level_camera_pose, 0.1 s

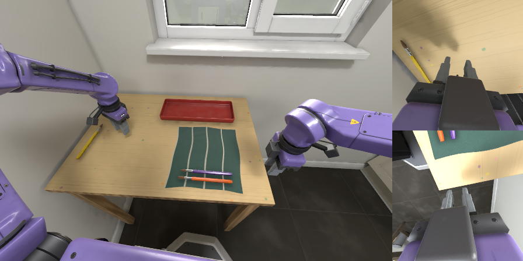R 244 430 221, 0 100 0, 9 0 100, 24. L -318 465 419, -8 100 2, 87 8 -48, 36. Base. Camera 534, 0 75 66, 100 0 0
R561607305500600500509500600024 L421616355492600502587508452036 B500500500

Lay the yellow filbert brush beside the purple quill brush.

L404616353491600502594509468036
